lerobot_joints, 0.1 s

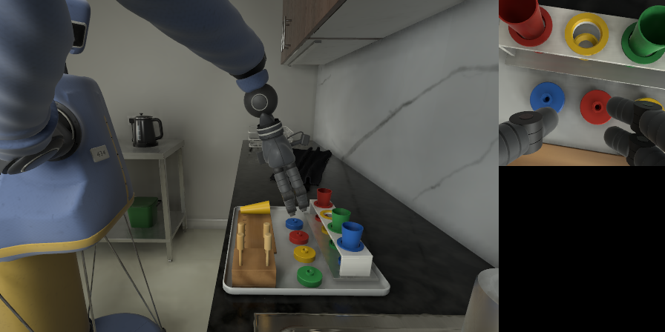R joints 128 48 -115 127 -73 3 -103, 695 -240 964, 33 2 -94, 0 -100 -2, 43, tips 0 -33 176, 15 32 178, -15 32 178. Torso joints 530. Base. Camera 525 -839 1219, 9 96 -26, 100 -9 1
{"j1.pos": 127.5, "j2.pos": 47.7, "j3.pos": -114.9, "j4.pos": 126.7, "j5.pos": -73.0, "j6.pos": 3.0, "j7.pos": -102.7, "grip.pos": 28, "thumb_x.pos": 0.0, "thumb_y.pos": -33.3, "thumb_z.pos": 176.3, "index_x.pos": 15.2, "index_y.pos": 31.8, "index_z.pos": 177.8, "middle_x.pos": -15.2, "middle_y.pos": 32.4, "middle_z.pos": 178.4, "t1.pos": 529.8, "forward.pos": 0.0, "left.pos": 0.0, "turn_left.pos": 0.0}

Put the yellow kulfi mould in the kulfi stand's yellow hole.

{"j1.pos": 127.6, "j2.pos": 42.5, "j3.pos": -116.0, "j4.pos": 121.3, "j5.pos": -72.7, "j6.pos": 14.3, "j7.pos": -101.9, "grip.pos": 28, "thumb_x.pos": 0.0, "thumb_y.pos": -33.5, "thumb_z.pos": 176.3, "index_x.pos": 15.2, "index_y.pos": 32.6, "index_z.pos": 178.6, "middle_x.pos": -15.2, "middle_y.pos": 32.7, "middle_z.pos": 177.8, "t1.pos": 529.0, "forward.pos": 0.1, "left.pos": 0.0, "turn_left.pos": 0.0}
